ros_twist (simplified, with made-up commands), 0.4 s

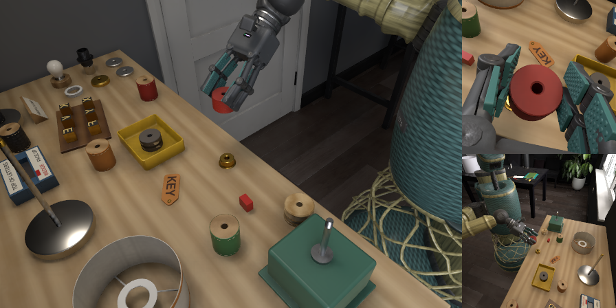R 600 95 168, 49 63 -60, 78 -62 0, 49. Camera 495 660 547, 12 -71 -69, -99 -12 -6

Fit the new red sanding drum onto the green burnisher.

twist: {linear: {x: -0.158, y: 0.179, z: 0.043}, angular: {x: 0.00, y: 0.01, z: 0.30}}
gripper: {position: 0.040}
